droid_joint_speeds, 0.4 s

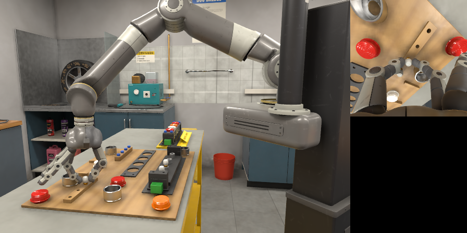R joints -42 55 19 85 -35 48 -21, 425 523 49, 1 4 -100, 21 98 4, 15, tips 0 -21 175, 30 123 158, 0 18 178, -30 124 158. Torso joints 860. Base. Camera -387 689 369, 83 -54 -15, -55 -84 -1

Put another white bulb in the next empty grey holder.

[0.12, -0.24, 0.09, 0.18, -0.03, 0.09, 0.04, 1.00, 0.000, 0.018, -0.006, 0.000, -0.028, 0.022, 0.000, -0.027, -0.011, 0.000, -0.024, 0.019, -0.001, 0.000, 0.000, 0.000]
